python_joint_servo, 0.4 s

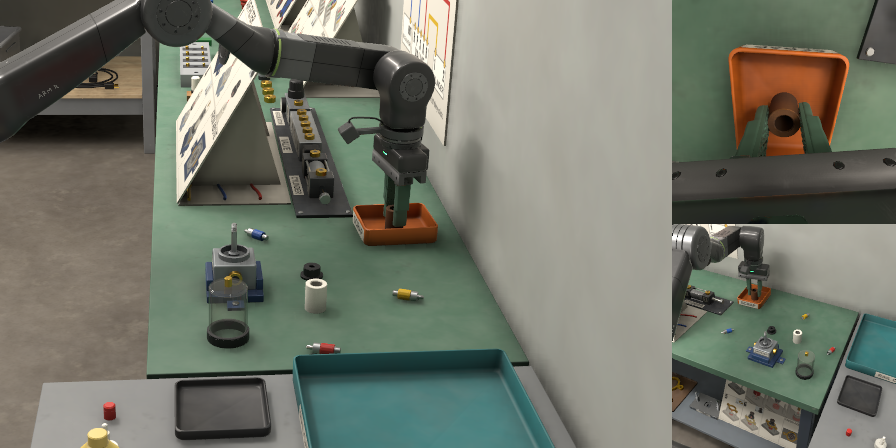R joints -10 73 28 0 80 0, 803 64 34, 0 0 -100, -18 98 0, 28. Torso joints 466. Base. Camera 395 -1542 752, 17 90 -41, 98 -17 4
arm.servo_j([-0.172, 1.267, 0.481, 0.003, 1.393, -0.005])
arm.gripper.move(0.028)
torso.move(0.466)
base.move(0.000, 0.000, 0.000)

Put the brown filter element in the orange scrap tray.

arm.servo_j([-0.172, 1.269, 0.480, 0.003, 1.393, -0.005])
arm.gripper.move(0.050)
